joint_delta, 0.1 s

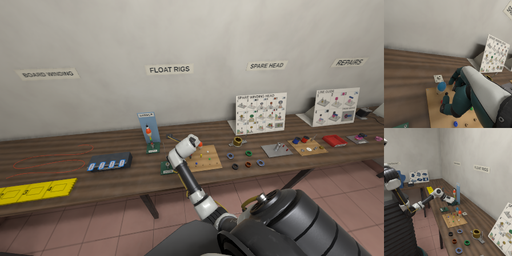R joints 11 1 99 -33 -72 65, 512 -325 105, 32 -1 -95, 47 -87 17, 17, tips 17 24 107, 17 70 108, 7 43 74, -10 40 66, -21 39 59. Torso joints 378. Base. Head -34 40. Camera 71 -51 708, 62 -42 -66, -56 -83 1

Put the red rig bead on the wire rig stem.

R519494447463464597501t500500500i500500500m500500500r500500500l500500500 B500500500
